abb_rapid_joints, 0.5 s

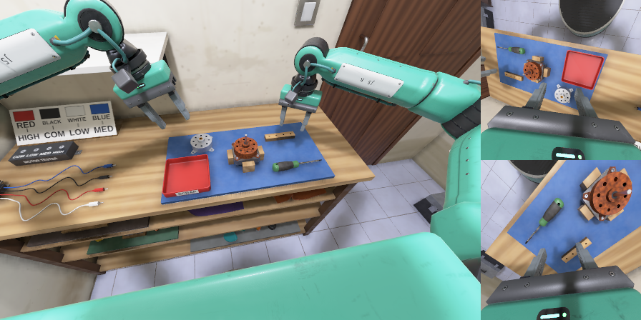R joints 92 52 -84 106 -87 97 -93, 568 -270 168, 0 0 -100, 55 83 0, 60. L joints 102 40 -82 109 -70 85 -108, 520 89 274, 0 -30 -95, 0 95 -30, 58. Torso joints 562. Base. Head -10 50. Camera 131 -14 548, 63 -11 -77, -17 -98 0
T_ROB_R: MoveAbsJ [92.1,52.1,-84.1,105.6,-86.8,96.9,-92.9], vmax, fine, tool0;
T_ROB_R: g_MoveTo 60.2;
T_ROB_L: MoveAbsJ [102.2,39.5,-81.6,109.0,-70.3,85.0,-107.9], vmax, fine, tool0;
T_ROB_L: g_MoveTo 58.3;
Set_torso [561.6];
Set_base [0.0,0.0,0.0];
Set_head [-10.0,49.9];

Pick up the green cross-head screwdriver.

T_ROB_R: MoveAbsJ [89.6,56.3,-84.9,112.2,-88.4,94.5,-60.7], vmax, fine, tool0;
T_ROB_L: MoveAbsJ [100.9,28.1,-76.5,104.6,-69.7,71.6,-100.5], vmax, fine, tool0;
